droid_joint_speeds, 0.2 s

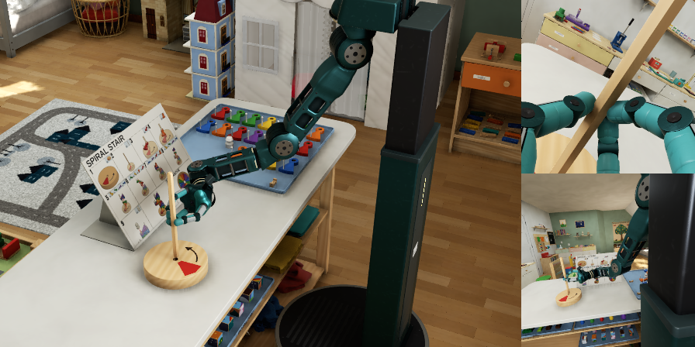R joints -32 27 49 89 -92 -14, 397 468 167, 10 99 -1, 99 -10 0, 8, tips 0 -21 153, 7 4 148, -7 4 151. Torso joints 655. Base. Camera -529 1862 1327, 37 -77 -52, -90 -43 1

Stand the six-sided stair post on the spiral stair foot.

[0.00, 0.05, -0.19, 0.00, 0.00, -0.14, 1.00, 0.000, 0.000, 0.000, 0.000, 0.000, 0.000, 0.000, 0.000, 0.000, 0.000, 0.000, 0.000, 0.00]
